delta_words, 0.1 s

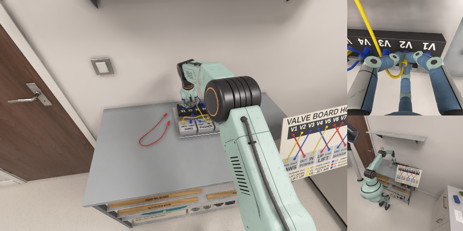R 92 592 630, 13 98 14, -93 7 37, 6, tips 0 -11 146, 8 4 145, -11 7 147. Base. Camera 1523, 0 73 68, 100 0 0

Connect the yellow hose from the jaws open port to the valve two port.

R down 14 tipaway 0 open 15t500523486i474485479m529482477 B500500500
